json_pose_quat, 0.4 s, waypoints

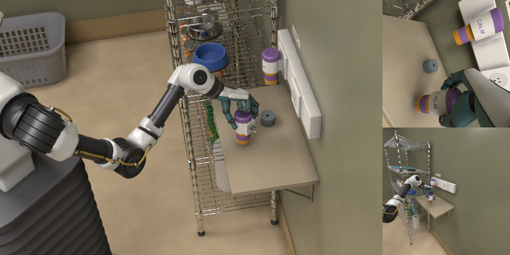R 566 -381 92, -12 -39 -91, 92 -40 5, 44, tips 5 14 123, 25 72 125, 7 75 125, -10 43 56, -22 42 51. Base. Camera -526 -1239 1457, 50 50 -70, 63 -77 -9
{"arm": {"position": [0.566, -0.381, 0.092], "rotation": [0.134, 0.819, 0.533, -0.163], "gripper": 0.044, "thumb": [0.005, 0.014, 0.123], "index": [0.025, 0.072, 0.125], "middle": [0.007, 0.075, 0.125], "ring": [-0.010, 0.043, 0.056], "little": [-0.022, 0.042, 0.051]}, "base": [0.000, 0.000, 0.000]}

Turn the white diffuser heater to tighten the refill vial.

{"arm": {"position": [0.563, -0.379, 0.092], "rotation": [0.156, 0.724, 0.658, -0.136], "gripper": 0.029, "thumb": [0.016, 0.060, 0.108], "index": [0.022, 0.052, 0.118], "middle": [0.006, 0.051, 0.116], "ring": [-0.010, 0.042, 0.056]}}
